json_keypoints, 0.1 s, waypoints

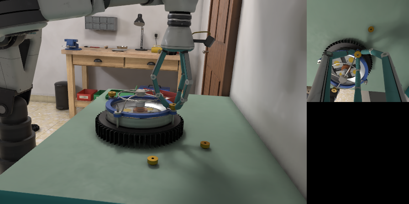R 634 -258 101, 0 0 -100, -43 -90 0, 23, tips 0 -18 199, 15 10 199, -16 9 199. Base. Camera 612 -910 294, -5 96 -28, 100 7 4
{"arm": {"points": [633.6, -257.8, 221.0, 643.4, -238.0, 101.1, 624.6, -277.1, 101.0], "thumb": [0.0, -17.9, 198.9], "index": [14.9, 9.8, 199.0], "middle": [-16.0, 9.1, 199.3]}, "base": [0.0, 0.0, 0.000]}

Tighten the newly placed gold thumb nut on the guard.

{"arm": {"points": [633.1, -257.8, 225.6, 639.5, -236.5, 105.7, 627.0, -278.2, 105.5], "thumb": [0.0, -18.3, 198.8], "index": [15.4, 10.3, 199.0], "middle": [-15.8, 9.1, 199.1]}, "base": [0.6, 0.0, 0.000]}
